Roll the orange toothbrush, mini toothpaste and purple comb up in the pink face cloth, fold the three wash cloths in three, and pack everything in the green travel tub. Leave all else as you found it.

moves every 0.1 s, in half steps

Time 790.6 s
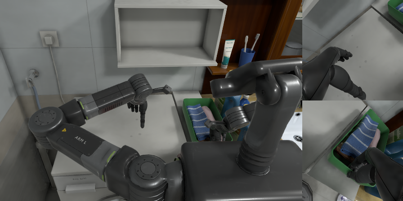C536 R577682429503599486482515597000t515540626i521554626m504553626r487550622l472549609e652596408 L495653435502600491516491402096t515512623i521394624m504394625r487393622l472395602e433613372

R501500527e496496501
R500500525e493496502
R500498525500498500500e498500501
R500498525e498500501
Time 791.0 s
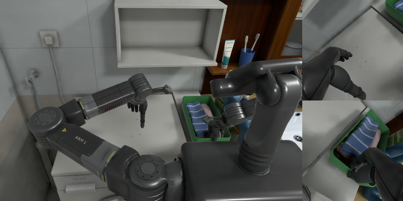C536 R576682434503599485481515597000t515540626i521554626m504552626r487550622l472549609e651596408 L495652435502600491516491402096t515512623i521394624m504394625r487393622l472395602e433613372

R500500523e495502503
R500498523e495502503
R501498521e498498501
R500500515
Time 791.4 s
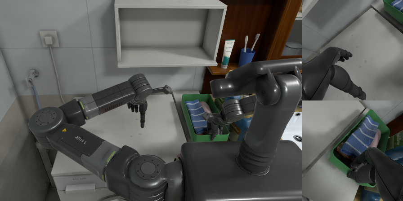C536 R576682439503599485481515597000t515540626i521554626m504552626r487550622l472549609e651596409 L495653435502600491516490402096t515512623i521394624m504394625r487393622l472395602e433613372

R502498509
R501498504
hold
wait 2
R502500501500498500500
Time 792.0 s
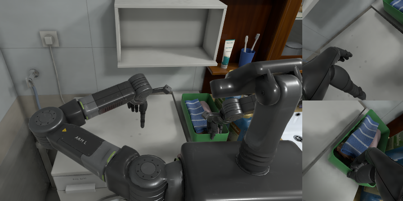C536 R576682440503599485481515597000t515540626i521554626m504552626r487550622l472549609e650596409 L495653435502600491516491402096t515512623i521394624m504394625r487393622l472395602e433613372

R501500504
R501498513
R501498519500498500500
R500498523
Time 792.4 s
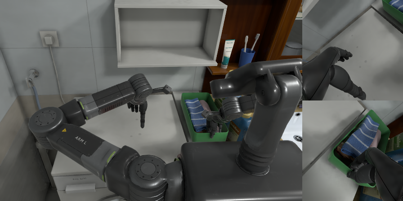C536 R576682443503599485480515597000t515540626i521554626m504552626r487550622l472549609e650596409 L495653435502600491516491402096t515512623i521394624m504394625r487393622l472395602e433613372

R500498525502496501500
R499498527
R501498527500496500500
R501498527
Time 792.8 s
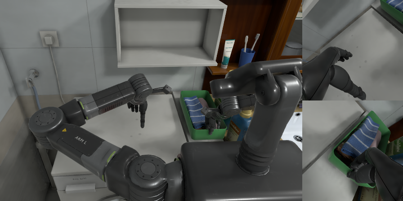C536 R576682449503599486477515596000t515540626i521554626m504552626r487550622l472549609e649597410 L495653435502600491516491402096t515512623i521394624m504394625r487393622l472395602e433613372

R499498527500498500500e491496504
R500498525500496500500
R502498525
R502498525502498501500
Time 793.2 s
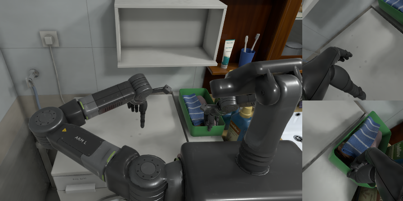C536 R576682454504599485475515596000t515540626i521554626m504552626r487549622l472549609e647597411 L495653435502600491516491402096t515512623i521394624m504394625r487393622l472395602e433613372

R499498527502498501500
R499498527500496500500
R499498527500496500500
R501498527
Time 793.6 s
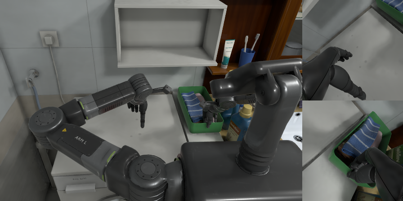C536 R575682460504599486473515595000t515540626i521554626m504552626r487549621l472549609e646598412 L495653435502600491516491402096t515512623i521394624m504394625r487393622l472395602e433613372

R500498525500498500500
R500498523500496500500
R501498521
R502498515e491500504
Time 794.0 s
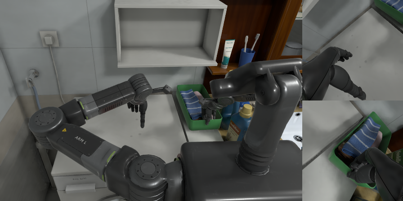C536 R575682466504599486471515595000t516540626i521554626m504552626r487549621l472549609e644600413 L495653435502600491516491402096t515512623i521394624m504394625r487393622l472395602e433613372

R502498509e493498502
Re493498502
R500498500500498500500
R501498498
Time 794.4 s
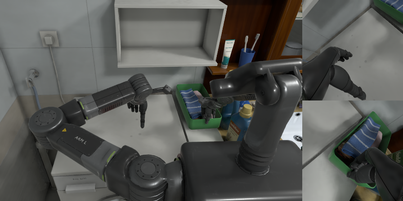C536 R575682467504599486471515595000t516540626i521554626m504552626r487549621l472549609e643599413 L495653435502600491516491402096t515512623i521394624m504394625r487393622l472395602e433613372

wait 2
Rl500501500
Rt501511496i500496498m500500499r500503500l499505501
Rt500497498i500507500m500508500r499513502l499512501
Rt499487499i500511500m500512500r499514501l500519501
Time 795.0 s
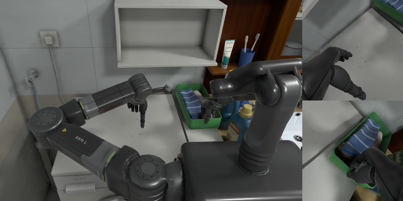C536 R575682467504599486471515594000t516540625i521556626m504554625r487552622l471553610e643599413 L495653435502600491516491402096t515512623i521394624m504394625r487393622l472395602e433613372

Rt499485499i500513500m500512499r500516500l501513500
Ri500508499m500509500r501508499l501506499
Rt500495500m500504500l501504499
hold
